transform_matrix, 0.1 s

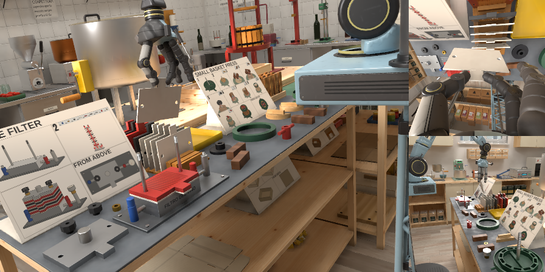R 630 144 314, -8 17 -98, -24 -96 -15, 25, tips 0 -26 175, 30 95 176, 0 22 177, -30 95 176. Base. Camera -110 1036 472, 54 -79 -30, -84 -52 -13
matrix: 0.968 -0.237 -0.077 0.630 -0.221 -0.960 0.173 0.144 -0.115 -0.150 -0.982 0.314; gripper: 0.025; thumb: 0.000 -0.026 0.175; index: 0.030 0.095 0.176; middle: 0.000 0.022 0.177; ring: -0.030 0.095 0.176
base: 0.000 0.000 0.000

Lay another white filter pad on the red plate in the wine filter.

matrix: 0.938 -0.300 0.173 0.639 -0.337 -0.907 0.253 0.174 0.081 -0.295 -0.952 0.320; gripper: 0.011; thumb: 0.000 -0.006 0.167; middle: 0.000 -0.008 0.164; ring: -0.030 0.095 0.177
